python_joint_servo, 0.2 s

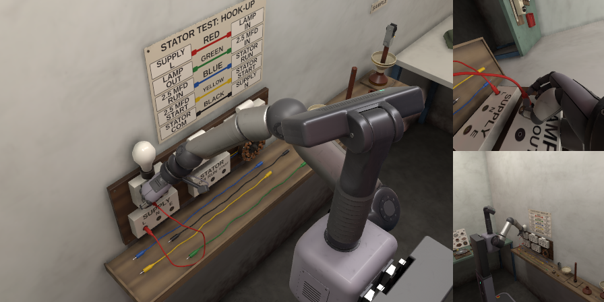R joints 137 -12 21 89 60 -21 -124, 551 109 216, 41 -3 -91, 8 100 0, 2, tips 12 28 90, 15 49 92, 6 38 53, -9 37 47. Torso joints 821. Base. Camera -167 515 1181, 52 -50 -70, -70 -71 -1
arm.servo_j([2.399, -0.207, 0.365, 1.548, 1.040, -0.364, -2.169])
arm.gripper.move(0.002)
arm.move_thumb(0.012, 0.028, 0.090)
arm.move_index(0.015, 0.049, 0.092)
arm.move_middle(0.006, 0.038, 0.053)
arm.move_ring(-0.009, 0.037, 0.047)
torso.move(0.821)
base.move(0.000, 0.000, 0.000)

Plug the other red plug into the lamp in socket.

arm.servo_j([2.394, -0.213, 0.356, 1.532, 1.035, -0.375, -2.159])
arm.gripper.move(0.000)
arm.move_thumb(0.013, 0.035, 0.087)
arm.move_index(0.017, 0.042, 0.088)
arm.move_middle(0.006, 0.037, 0.053)
arm.move_ring(-0.009, 0.036, 0.047)
